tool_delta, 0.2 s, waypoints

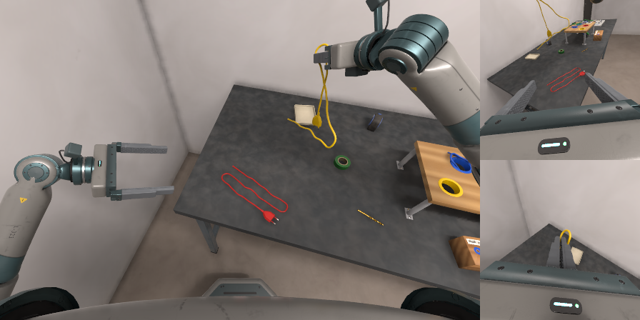R 217 314 563, -23 53 82, 96 0 28, 3. L -206 498 324, 87 41 28, 31 0 -95, 128. Base. Head 0 54. Camera 744, 0 82 58, 100 0 0

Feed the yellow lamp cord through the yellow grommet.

R532499476500502500497 L500500500 B500500500 E500499
